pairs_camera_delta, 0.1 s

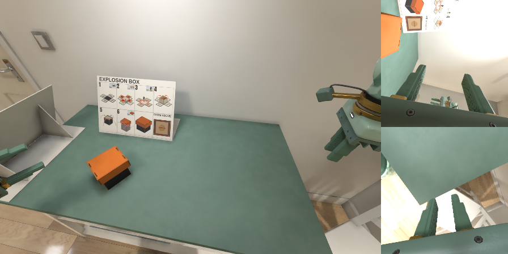R 356 61 375, 0 74 67, 42 -61 67, 24. L -426 83 398, 69 -46 56, -1 -78 -62, 60. Base. Camera 1379, 0 -75 -66

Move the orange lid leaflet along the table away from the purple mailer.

R: position x=+0 y=-16 z=-14 rotation rx=+0.0 ry=+0.0 rz=+0.0 | L: position x=+0 y=-16 z=-14
